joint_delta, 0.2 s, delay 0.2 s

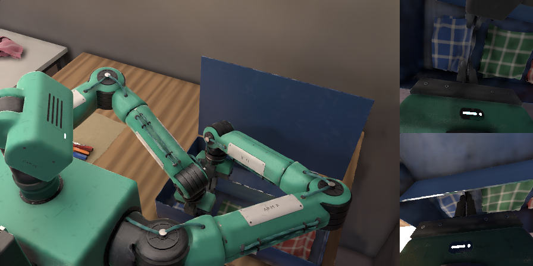R joints 82 45 -94 112 -86 88 67, 475 -186 54, -24 0 -97, 1 -100 0, 4. L joints 93 -12 -105 103 77 -80 118, 380 -188 55, 24 0 -97, 0 -100 0, 4. Torso joints 590. Base. Camera -240 -475 1041, 66 30 -69, 42 -91 1

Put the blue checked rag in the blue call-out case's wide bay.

R489506494496487491490502 L493488486484493512500496 T502 B500500500
